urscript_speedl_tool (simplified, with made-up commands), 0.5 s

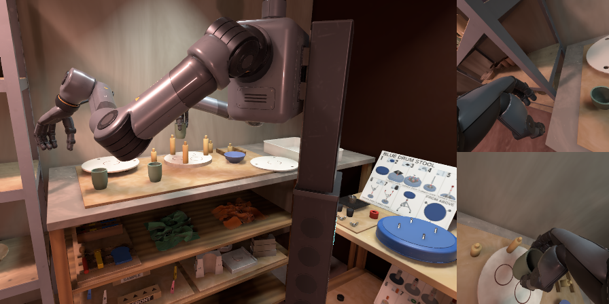R -236 239 1407, 0 100 0, -14 0 99, 49, tips 17 13 124, 26 77 125, 6 79 125, -15 71 121. L -530 219 884, 1 100 0, 97 -1 -23, 49, tips 17 -14 124, 27 -80 125, 6 -80 125, -16 -80 121. Base. Camera 1240, 1 25 97, 100 -2 0

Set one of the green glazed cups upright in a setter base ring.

right: speedl(in_tool([-0.074, 0.147, 0.119, -0.01, 0.00, 0.34]), a=5)
right: rq_move(166)
right: set_thumb([0.000, 0.000, 0.000])
right: set_index([0.000, 0.000, 0.000])
right: set_middle([0.000, 0.000, 0.000])
right: set_ring([0.000, 0.000, 0.000])
left: speedl(in_tool([0.000, 0.000, 0.000, 0.00, 0.00, 0.00]), a=5)
left: rq_move(124)
left: set_thumb([0.000, 0.000, 0.000])
left: set_index([0.000, 0.000, 0.000])
left: set_middle([0.000, 0.000, 0.000])
left: set_ring([0.000, 0.000, 0.000])
set_base([0.000, 0.000, 0.000])
